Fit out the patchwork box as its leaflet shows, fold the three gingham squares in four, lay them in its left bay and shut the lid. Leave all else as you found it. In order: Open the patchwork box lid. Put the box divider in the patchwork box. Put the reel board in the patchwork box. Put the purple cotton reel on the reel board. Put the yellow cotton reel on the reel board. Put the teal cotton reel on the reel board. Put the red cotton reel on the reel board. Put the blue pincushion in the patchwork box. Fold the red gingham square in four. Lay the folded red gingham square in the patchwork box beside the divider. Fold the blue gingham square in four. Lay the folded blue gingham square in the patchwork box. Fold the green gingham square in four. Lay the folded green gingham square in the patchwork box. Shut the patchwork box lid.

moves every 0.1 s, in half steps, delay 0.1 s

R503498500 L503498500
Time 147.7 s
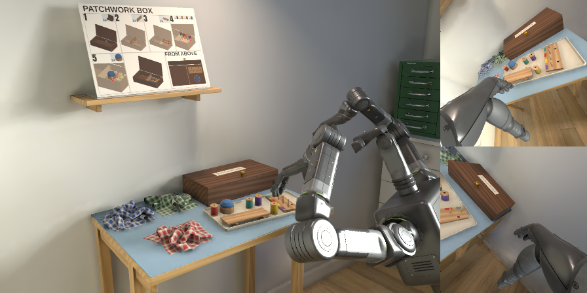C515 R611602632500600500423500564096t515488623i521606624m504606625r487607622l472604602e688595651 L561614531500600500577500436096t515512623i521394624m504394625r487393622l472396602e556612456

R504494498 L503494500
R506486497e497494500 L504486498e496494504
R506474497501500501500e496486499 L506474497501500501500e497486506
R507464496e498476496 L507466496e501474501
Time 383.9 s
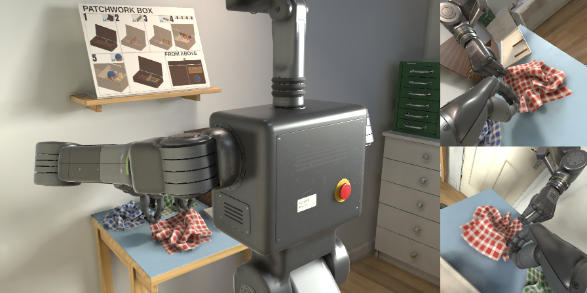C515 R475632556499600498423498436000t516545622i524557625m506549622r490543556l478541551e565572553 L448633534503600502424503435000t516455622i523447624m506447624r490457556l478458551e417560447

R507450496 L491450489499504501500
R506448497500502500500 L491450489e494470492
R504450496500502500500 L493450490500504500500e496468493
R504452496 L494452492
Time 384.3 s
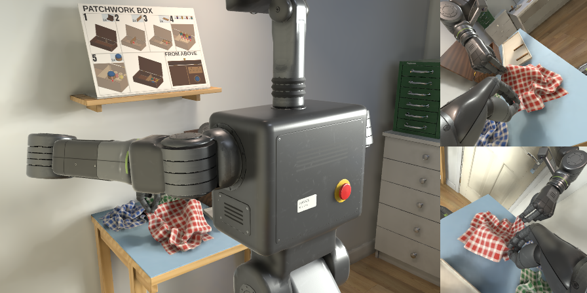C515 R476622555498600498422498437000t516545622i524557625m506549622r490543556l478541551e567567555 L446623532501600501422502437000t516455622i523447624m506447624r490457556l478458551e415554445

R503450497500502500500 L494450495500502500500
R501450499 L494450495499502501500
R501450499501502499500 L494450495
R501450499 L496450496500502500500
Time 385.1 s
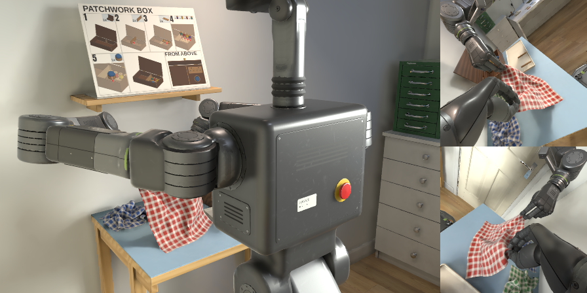C515 R476602555499600499420499440000t516545622i524557625m506549622r490543556l478541551e569557556 L443602530501600500420501440000t516455622i523447624m506447624r490457556l478458551e414544442

R501448501 L496448499500502500500
R500454500 L496452499
R499450501500502500500 L494450503499502501500
R499460501 L497460503499502501500
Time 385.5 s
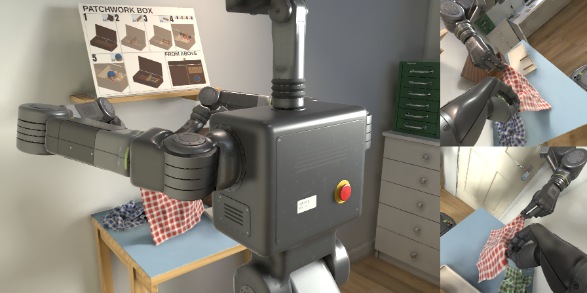C515 R476592556499600500420499440000t516545622i524557625m506549622r490543556l478541551e568552557 L442592530501600500420501440000t516455622i523447624m506447624r490457556l478458551e415539441

R500468500e490478499 L500466503
R500476500 L500476500
R500484500 L500484500
R501494499 L500494497
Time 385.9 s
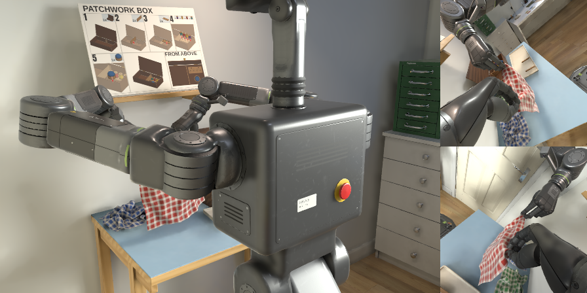C515 R475585556500600500419500441000t516545622i524557625m506549622r490543556l478541551e567548556 L441585531500600500419500441000t516455622i523447624m506447624r490457556l478458551e416536442

hold
hold
hold
hold
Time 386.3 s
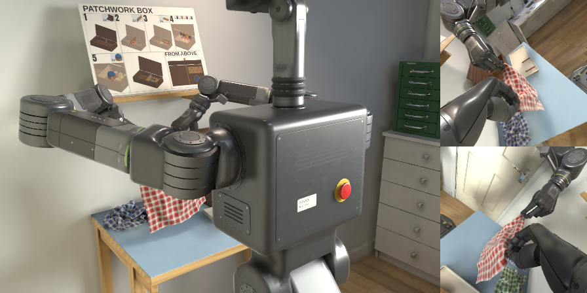C515 R475584556500600500419500441000t516545622i524557625m506549622r490543556l478541551e567547556 L441584531500600500419500441000t516455622i523447624m506447624r490457556l478458551e416536442

hold
hold
hold
hold
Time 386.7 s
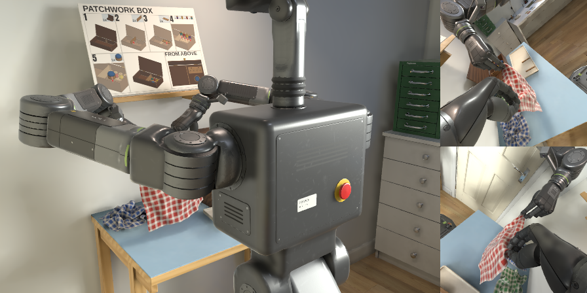C515 R475584556500600500419500441000t516545622i524557625m506549622r490543556l478541551e567547556 L441584531500600500419500441000t516455622i523447624m506447624r490457556l478458551e416536442

hold
hold
hold
hold
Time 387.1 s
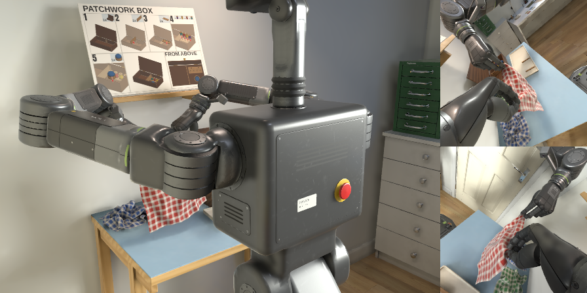C515 R475584556500600500419500441000t516545622i524557625m506549622r490543556l478541551e567547556 L441584531500600500419500441000t516455622i523447624m506447624r490457556l478458551e416536442

hold
hold
hold
hold
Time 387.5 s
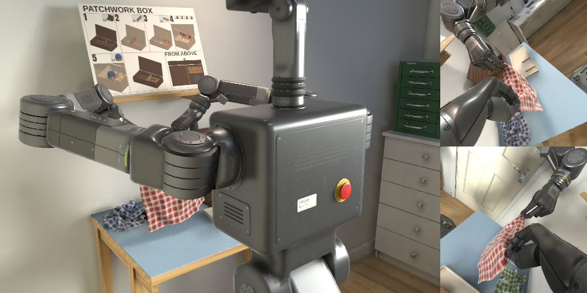C515 R475584556500600500419500441000t516545622i524557625m506549622r490543556l478541551e567547556 L441584531500600500419500441000t516455622i523447624m506447624r490457556l478458551e416536442

hold
hold
hold
hold
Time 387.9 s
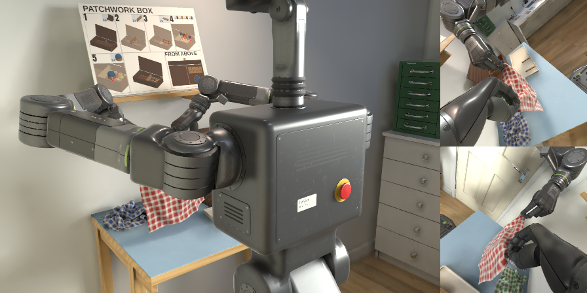C515 R475584556500600500419500441000t516545622i524557625m506549622r490543556l478541551e567547556 L441584531500600500419500441000t516455622i523447624m506447624r490457556l478458551e416536442

hold
hold
hold
hold
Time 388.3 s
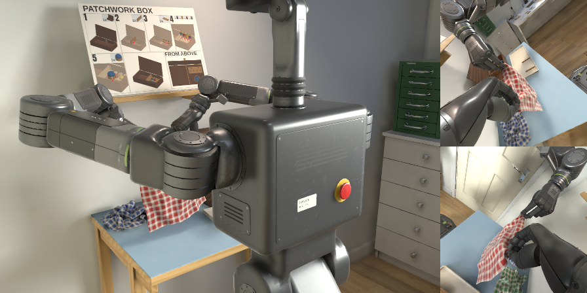C515 R475584556500600500419500441000t516545622i524557625m506549622r490543556l478541551e567547556 L441584531500600500419500441000t516455622i523447624m506447624r490457556l478458551e416536442

R500498500 L500498500501500501500
R499500501501502501500 L499498501
R496502502504500501500 L493498504503500503500
R493502504506500503500 L490498507506500503500
R490502507504500504500 L486498509509500505500
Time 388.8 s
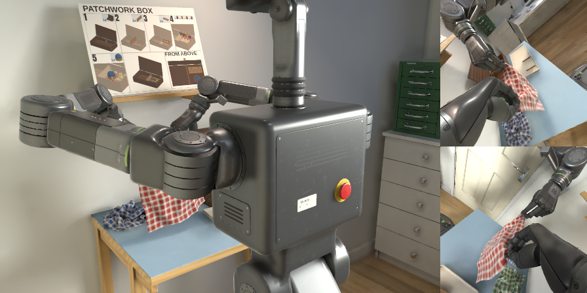C515 R475585557499600501419500441000t516545622i524557625m506549622r490543556l478541551e567548556 L440584532499600501419500441000t516455622i523447624m506447624r490457556l478458551e416536443

R488504510506500505500 L482498510510500507500
R486508512509500505500 L481498512512500508500
R483510512510500507500 L479500513513500509500
R483512512512500508500 L479502513515500511500
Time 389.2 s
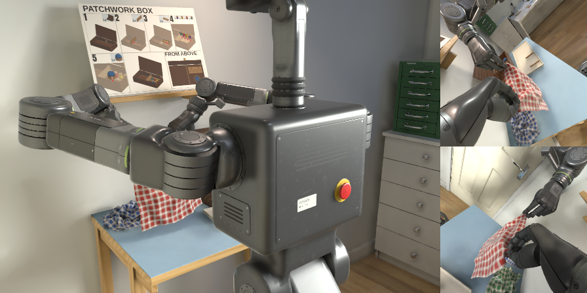C515 R471586560495600506419500441000t516545622i524557625m506549622r490543556l478541551e566548556 L435584535494599509419500441000t516455622i523447624m506447624r490457556l478458551e415536442

R483512512513500509500 L481502512516500512500e497498494
R485516510515500511500 L485502510519500515500e495494487
R486520509515500511500 L490502505520500513500
R490522507515500511500 L499510499515500511500
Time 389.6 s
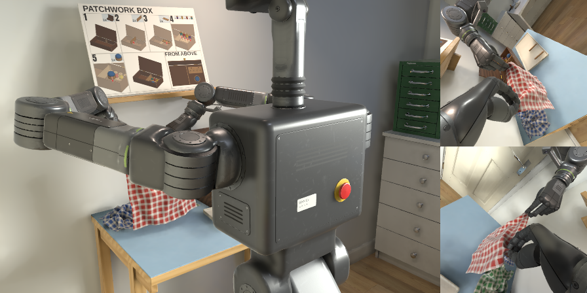C515 R467589563489598514419500441000t516545622i524557625m506549622r490543556l478541551e565550556 L431585538486597519419500441000t516454622i523447624m506447624r490457556l478458551e415536440

R494522503515500511500 L503518494510500507500
R500524500513500509500 L507530493507500504500
R503528497510500507500 L508536488506500503500
R504530493506500505500e513510501 L511540485504500504500
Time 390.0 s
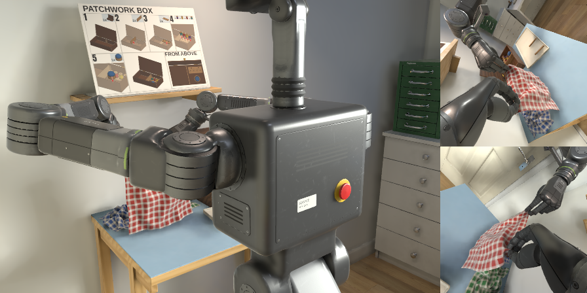C515 R466594564482595524419500441000t516545622i524557625m506549622r490543556l478541551e568553556 L431589538480594527419500441000t516454622i523447624m506447624r490457556l478458551e413538436

R507532490504500504500 L512536484504500504500
R511532488504500504500 L514534483
R511534485504500504500 L514530483503502503500
R511530485504500504500 L514524483
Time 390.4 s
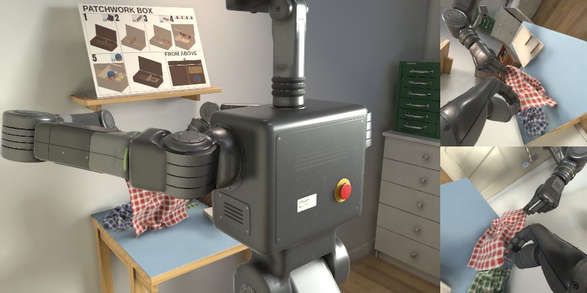C515 R467602562479593528419500441000t516545622i524557625m506549622r490543556l478541551e571556557 L433598535478593530419500441000t516454622i523447624m506447624r490457556l478458551e411541433

R511526485 L515524481e497500489
R512524484503500500500 L516524477
R514522483503500500500 L518522475503500500500
R516520480501500501500 L518522475
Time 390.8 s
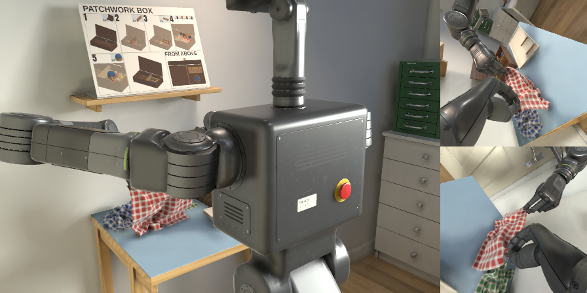C515 R469608559478593531419500441000t516545622i524557625m506549622r490543556l478541551e574559557 L436604531477592531419500442000t516454622i523447624m506447624r490457556l478458551e411542430

R516520477 L519522474501500501500
R516520477501500501500 L520520472
R518518475 L520520472501500501500
R520518475501500501500 L520520472
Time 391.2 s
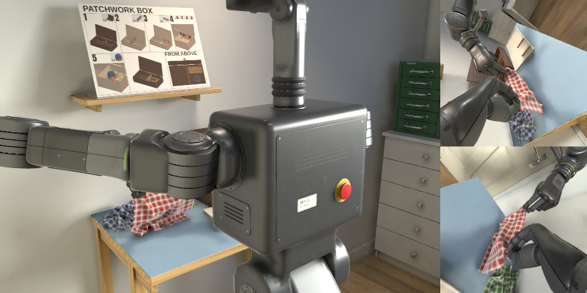C515 R472613555477592532419500441000t516545622i524557625m506549622r490543556l478541551e578561556 L440609525477592532419500441000t516454622i523447624m506447624r490457556l478458551e410543427

R520518472501500501500 L522520471501500501500
R520518472501500501500e517502499 L522520471e498494487
R519516474501500501500 L522518471501500501500
R519516474 L520518472
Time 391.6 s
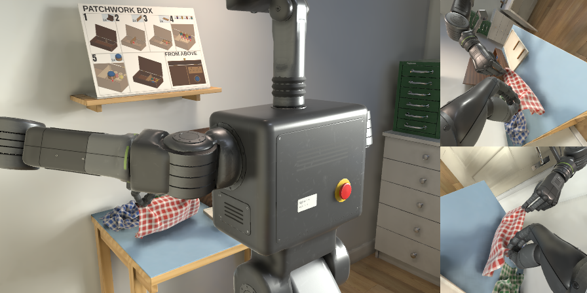C515 R476617550476591533419500441000t516545622i524557625m506549622r490543556l478541551e582562556 L444614520476591533419500441000t516454622i523447624m506447624r490457556l478458551e409543424

R520518472501500501500 L520520472
R520516472 L520520472501500501500
R519518474501500501500 L520520472
R519518477 L520518472
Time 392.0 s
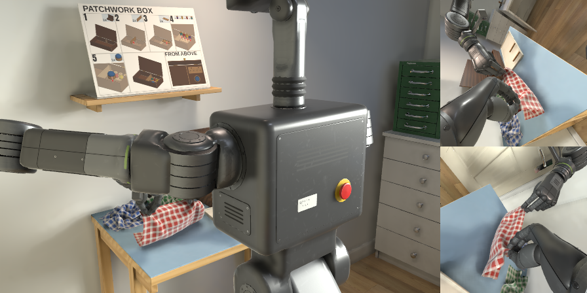C515 R480621544475591533419500441000t516545622i524557625m506549622r490543556l478541551e585564556 L448618514475591534419500441000t516454622i523447624m506447624r490457556l478458551e409543421

R518518475 L519520474
R519516474 L519520474
R519516474 L519518474
R519516474 L520518472
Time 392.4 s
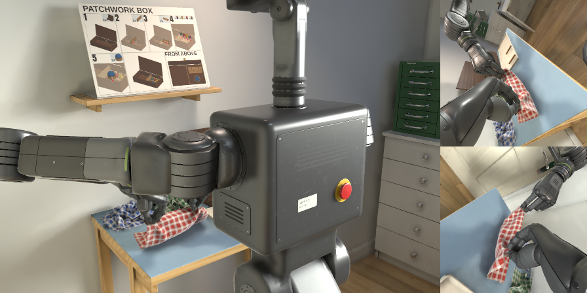C515 R483625540475591534419500441000t516545622i524557625m506549622r490543556l478541551e588567555 L451622509475591534419500441000t516454622i523447624m506447624r490457556l478458551e408547418

R518516475 L520518472
R518516475 L520518472
R519516474 L520518472
R518514475 L520516472
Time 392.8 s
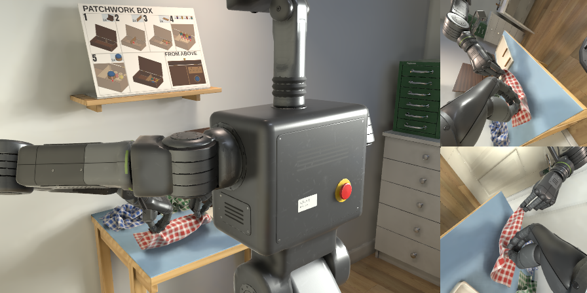C515 R487629535475591534419500441000t516545622i524557625m506549622r490543556l478541551e590570554 L455626504475591534419500441000t516454622i523447624m506447624r490457556l478458551e408552415

R519514477 L519516474
R518512478 L518516475
R516512480 L516514477
R513510480 L516512480
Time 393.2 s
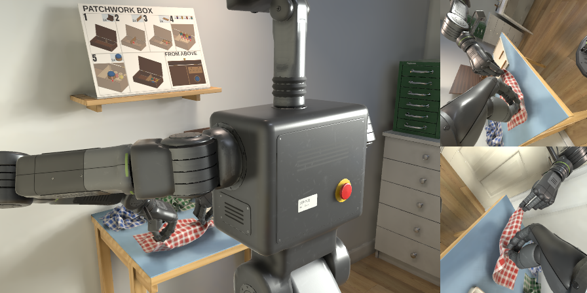C515 R491632529475591534419500441000t516545622i524557625m506549622r490543556l478541551e593573553 L459631498475591534419499441000t516454622i523447624m506447624r490457556l478458551e408556412

R512510481 L514510483
R511508485 L511508485
R509506487 L509506487
R508504491e500498500 L508506488
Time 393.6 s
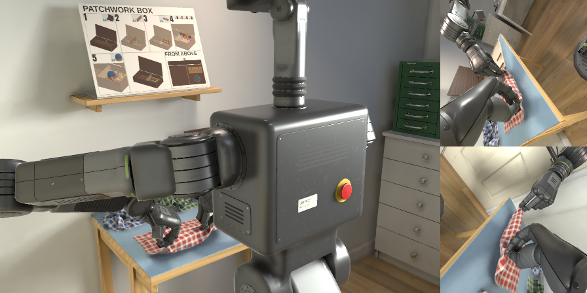C515 R493634526475591534419500441000t516545622i524557625m506549622r490543556l478541551e595575552 L462633495475591534419499441000t516454622i523447624m506447624r490457556l478458551e408560410

R505504494 L508504491
R504502496 L505502494
hold
hold
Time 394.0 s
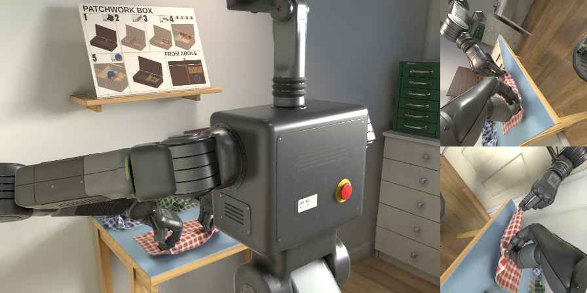C515 R494636525475591534419500441000t516545622i524557625m506549622r490543556l478541551e595575552 L463634493475591534419499441000t516454622i523447624m506447624r490457556l478458551e408561409

R501498499
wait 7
R500498500 L501498501
R500498503 L500498503
R499496504 L497496506499500499500
R497494506499500499500 L495494509e497486509
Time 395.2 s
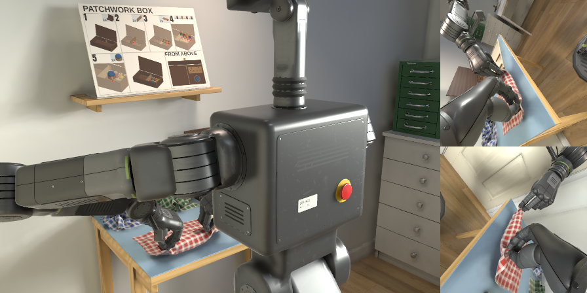C515 R494635525475591534419500441000t516545622i524557625m506549622r490543556l478541551e595575552 L463634493475591534419500441000t516454622i523447624m506447624r490457556l478458551e408561409

R497492509497500497500 L493492513499500499500e498482514
R496492510497500497500 L492490514497500497500
R495492514497500497500 L492490517497500497500
R493490516497500497500 L489490520497500497500
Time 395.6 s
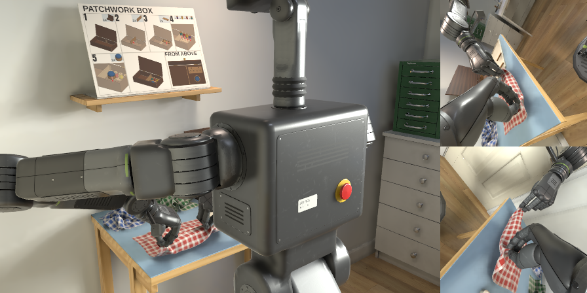C515 R493634527477592532419500441000t516545622i524557625m506549622r490543556l478541551e594573553 L462633496477592532419500441000t516454622i523447624m506447624r490457556l478458551e408558411

R493490516496500496500 L488490522494500497500
R492490517494500497500 L487488523494500497500
R492492517494500497500 L488490524496500496500
R492492517496500496500t500510496 L488492524496500496500
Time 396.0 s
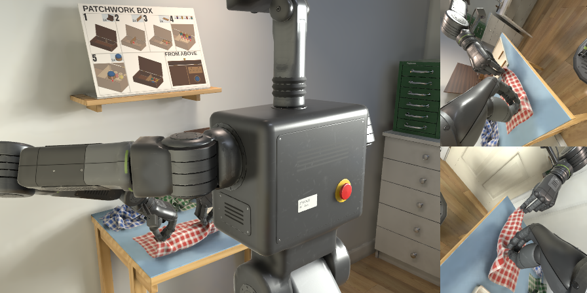C515 R492633530479593529419500441000t516545622i524557625m506549622r490543556l478541551e593570554 L459631500479593529419500442000t516454622i523447624m506447624r490457556l478458551e408553416

R492494517496500496500 L488492524494500497500
R491494519496500496500 L487494523494500497500
R491496519494500497500 L487496523496500496500e504476525
R492498517494500497500 L487498523496500496500
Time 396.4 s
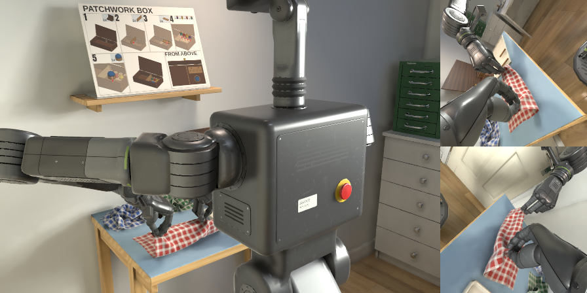C515 R490632534481595526419500441000t516545622i524557625m506549622r490543556l478541551e590568555 L456630505481595526419500441000t516454622i523447624m506447624r490457556l478458551e408549422

R492500517494500495500 L487498526494500497500
R491498519494500495500 L487498526493500496500
R491500519493500496500 L485502525493498496500e506502525
R492502517493500496500 L488504524493500496500e505508521
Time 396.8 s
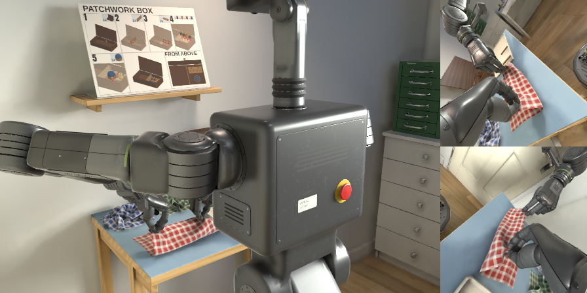C515 R487632538485597521419500441000t516545622i524557625m506549622r490543556l478541551e587567555 L453630511485597521419500441000t516454622i523447624m506447624r490457556l478458551e409547427

R492502517493500496500 L490502526494500495500e503514517
R492504517493500493500e482502502 L489504523494500495500
R491504519493500493500e479498502 L485502525493500496500
R489502517494500495500 L485504525493500496500
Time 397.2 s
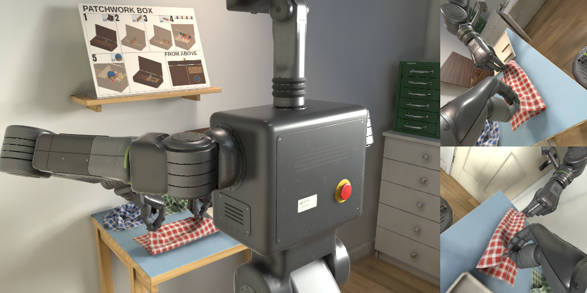C515 R485633542489598515419500441000t516545622i524557625m506549622r490543556l478541551e584568555 L450631517488598516419500441000t516454622i523447624m506447624r490457556l478458551e410549432

R491504516493500496500 L487506523494500495500
R491504516493500496500 L487504523494500495500
R491506516494500495500 L487506523494500497500
R491506516496500496500 L488508522494500497500
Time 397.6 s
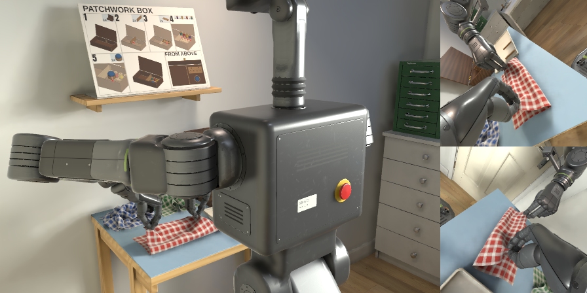C515 R483635546493599510419500441000t516545622i524557625m506549622r490543556l478541551e580568555 L447633522492599511419500441000t516454621i523447624m506447624r490457556l478458551e412554436

R491506516494500497500 L488508522496500496500
R492506517494500497500 L488510522494500495500
R491506516496500496500 L488510522493500496500
R491508513496500496500 L488512522494500497500
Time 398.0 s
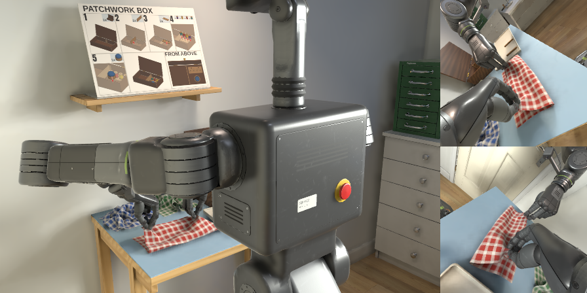C515 R481636549495600506419500441000t516545622i524557625m506549622r490543556l478541551e576570555 L445635526495600507419500441000t516454621i523447624m506447624r490457556l478458551e414558440

R493510513496502496500 L487512520494500497500
R495510511496500496500 L489512517496498496500
R493506510494500497500 L492510514496500496500e515510525
R493506507 L493510510497500497500
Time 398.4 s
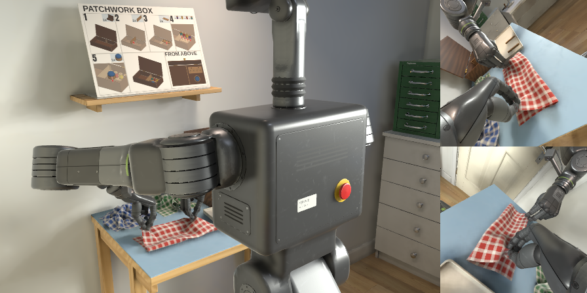C515 R480639552498600503419500441000t516545622i524557625m506549622r490543556l478541551e572572554 L442638531498600503419500441000t516454621i523447624m506447624r490457556l478458551e417562446

R496504507499500499500 L493506510499500499500
R497504506 L496506507497500500500
R497500503499500499500 L497502506
hold
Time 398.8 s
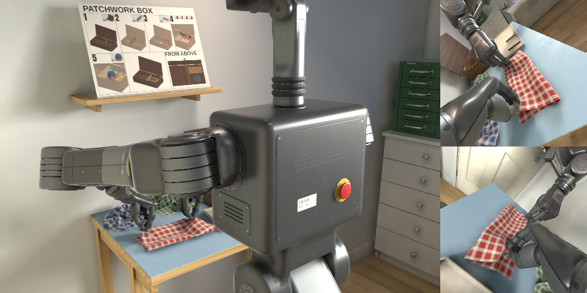C515 R478640554499600501419500441000t516545622i524557625m506549622r490543556l478541551e569573553 L441640533499600500419500441000t516454621i523447624m506447624r490457556l478458551e419563449

hold
R501498499 L501498499500500500500
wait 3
R500502500 L501502499501500499500
R501506501499500501500 L500506500
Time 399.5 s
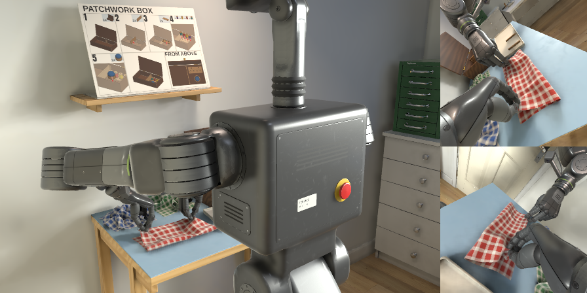C515 R478640554500600500419500441000t516545622i524557625m506549622r490543556l478541551e569573553 L440640533499600500419500441000t516454621i523447624m506447624r490457556l478458551e419564450

R500510503 L499508501500500497500
R500512503499500501500 L500510503
R497512503499500501500 L500512503501500499500
R497512503497500503500 L499514501503500497500
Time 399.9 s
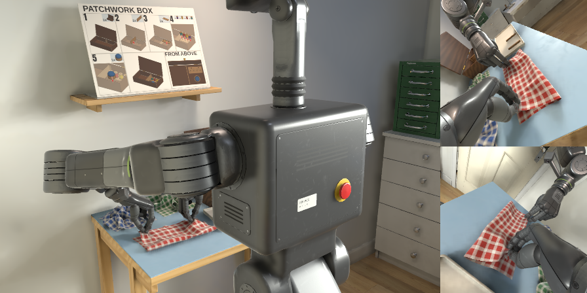C515 R478643555499600499419499441000t516545622i524557625m506549622r490543556l478541551e568575552 L440643534501600500419501441000t516454621i523447624m506447624r490457556l478458551e420566451

R499510501 L500510500
R501508501500500503500 L499508499t501492497
R503502503t500505498i499495498m500502501r500499502l500499501 L497502497t501497499i499502499m500502498r500501502l500501501
R506500505t499495501i500500499m500508502r500498507l501499503 L497500494t500506501i500497500m500496500r500501504l500501503
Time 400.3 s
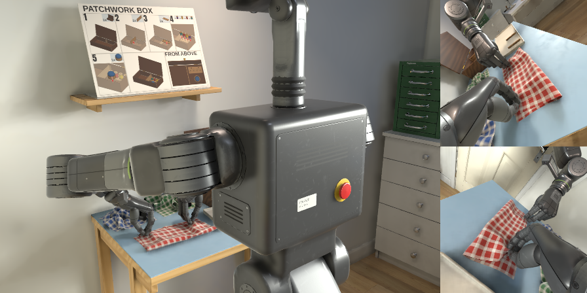C515 R477645555497600498419497441000t516545622i524557625m506549622r490543556l478541551e567577551 L440645534503600502419503441000t516454621i523447624m506447624r490457556l478458551e421569451

Rt499488502i500503500m500512503r500498506l501498507 Lt499512503i500493501m500493501r500502508l501503506
Rt499489503i500502501m500509503l501499505 L500500497i500495501l501502507
R503498503t499487502i500507501m500510502r500500502 L497498497t499512502i500492501m500492501
R504498504t500493500m500506500r500500502l500500502 L496498496r500500502
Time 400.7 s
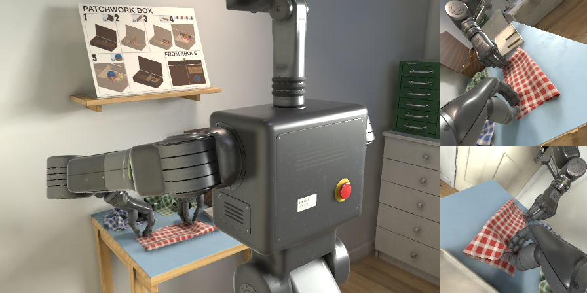C515 R478646556497600498419496441008t515536624i524559625m506559625r490541562l479539556e568578551 L439646534503600501419503441007t515463624i523442625m506441625r490459563l479461557e421569451

Rt500496500m500504500r500500502 L497498494t500507500r500500502
R503498500i500501500m501500500r500500502l500500502 L498498496t501505500
R503498503t500496500i500504500m500503500r500500502 L496498496t501508500i500496500m500496500
R504498504 L496498496t501508500
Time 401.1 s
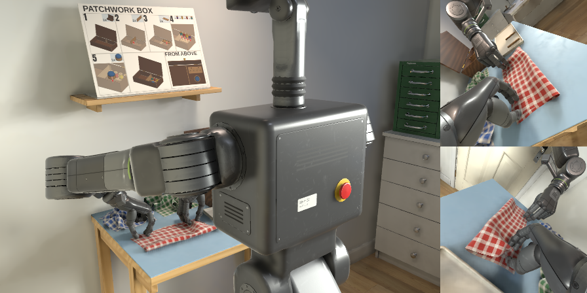C515 R478646557497600498419496441020t515529624i524564626m506565625r490541564l478539558e568578551 L438646533503600501419503441020t515471624i523436625m506436625r490460566l479461559e421569450

Rm500503500 Lt500507500
R503498500t500498500m500502500 L500498497t500507500i500497500m500497500
R503498503t500496500i500503500m500504500 L498498496t500507500i500496500m500496500
R504498504 L496498493t500505500
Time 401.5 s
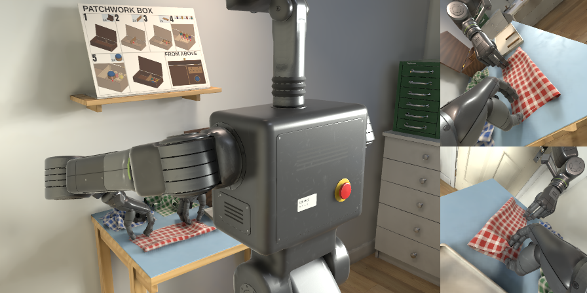C515 R479646558497600498419496441027t515526624i524568626m506568625r490541566l478539559e568578551 L438646533502600501419503441031t515478624i523432625m506432625r490460566l479461559e421569450

Lt500499500
Li500501500m500501500
Lt500491499i500504499m500504499r500500499l500500499
Lt500498500i500499500m501500500r500501500l500500501
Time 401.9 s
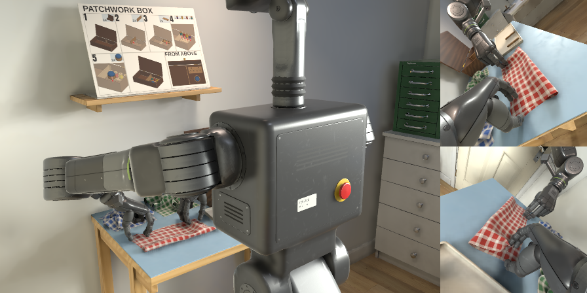C515 R479646559497600498419496441034t515523624i524571626m506571625r490541566l478539559e568578551 L437646532503600501419503441037t515481624i523429625m506429625r490460566l479461559e420569449

Lt500496500i500502500m500502500l501500500
Lt500501501i500497501m500498501r500500501l500500501
L501498499
Lm500498500
hold
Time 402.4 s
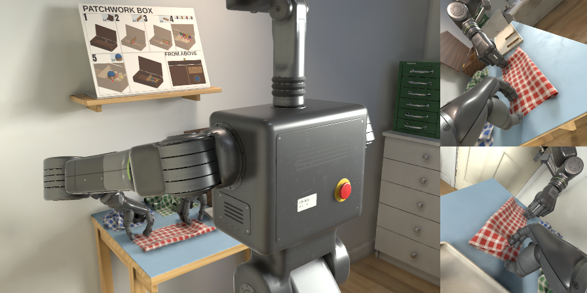C515 R479646559497600498419496441034t515522624i524571626m506571625r490541566l478539559e568578551 L437646532503600501419503441033t515477624i523429626m506430625r490460566l478461560e420569449

hold
R501492499e496490504 L501494499t500501500
R501488499 L501488499
R501480501 L501480499
R501474499 L501474499
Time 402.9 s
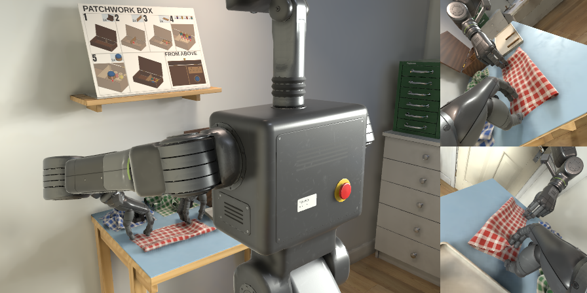C515 R479645559497600498419496441034t515522624i524571626m506571625r490541566l478539559e568576552 L437645532503600501419503441034t515477624i523429626m506429625r490460566l478461560e420569449

R501470499 L500472497
R501470499 L500470497e494480497
R501472499 L501472499e496480499
R501472499 L501472499e496484499
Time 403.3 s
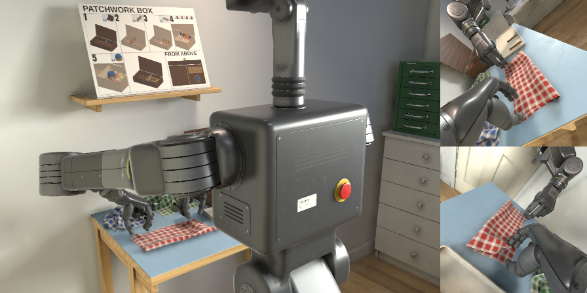C515 R479639559497600498419496441034t515522624i524571626m506571625r490541566l478539559e569574553 L437640532502600502419503441034t515478624i523429626m506429625r490460566l478461560e419565448

R501476499 L501476499e497488497
R501482499 L501482499e499492499
R501488499 L501488499e500496500
Le501498501
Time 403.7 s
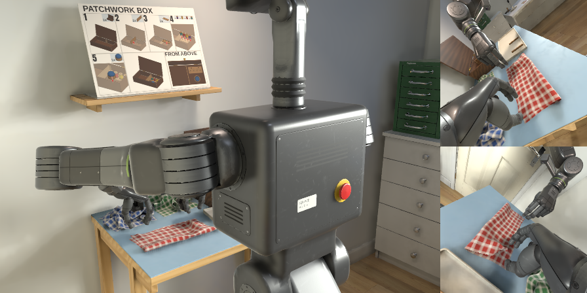C515 R479635559497600498419496441034t515522624i524571626m506571625r490541566l478539559e570572554 L437635532502600502419503441034t515478624i523429626m506429625r490460566l478461560e418562447

hold
hold
hold
hold
R500498497t500505500i500495500m500496500
